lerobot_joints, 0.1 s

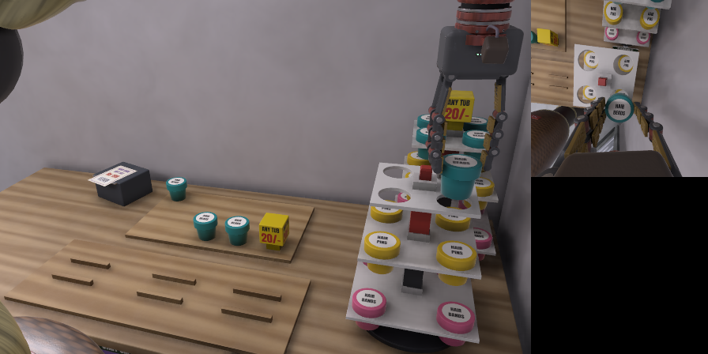R joints 42 26 16 64 0 74 -59, 549 -460 349, 0 0 -100, 31 -95 0, 56. Torso joints 259. Base. Camera -122 -487 618, 80 42 -43, 45 -89 -4
{"j1.pos": 41.6, "j2.pos": 25.7, "j3.pos": 15.7, "j4.pos": 64.3, "j5.pos": 0.0, "j6.pos": 73.8, "j7.pos": -59.5, "grip.pos": 43, "t1.pos": 258.7, "forward.pos": 0.0, "left.pos": 0.0, "turn_left.pos": 0.0}

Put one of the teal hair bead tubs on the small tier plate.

{"j1.pos": 41.6, "j2.pos": 25.7, "j3.pos": 16.1, "j4.pos": 64.7, "j5.pos": 0.0, "j6.pos": 73.1, "j7.pos": -59.5, "grip.pos": 40, "t1.pos": 258.7, "forward.pos": 0.2, "left.pos": 0.2, "turn_left.pos": 0.0}
